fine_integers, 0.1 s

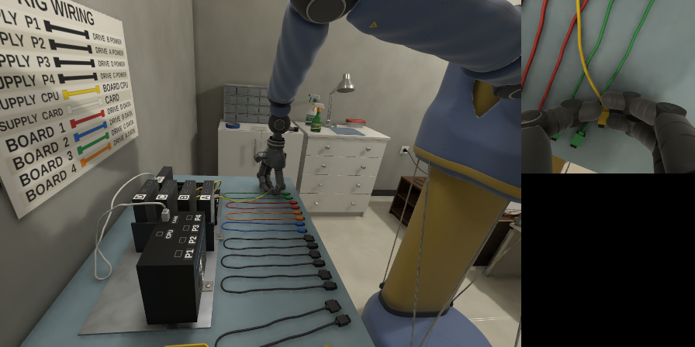R -165 -786 805, 3 -5 -100, -90 -43 -1, 1, tips 0 -19 158, 15 0 159, -15 8 161. Base. Camera 622 -898 1231, -91 9 -41, 6 100 7
-16468,-78570,80500,26329,-16648,798,52,0,-1889,15785,1517,22,15926,-1517,802,16091,0,0,0

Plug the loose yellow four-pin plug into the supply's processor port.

-16452,-78845,81837,26311,-16629,795,0,0,-612,15185,1517,-753,15392,-1517,-411,15357,-6,-6,-2
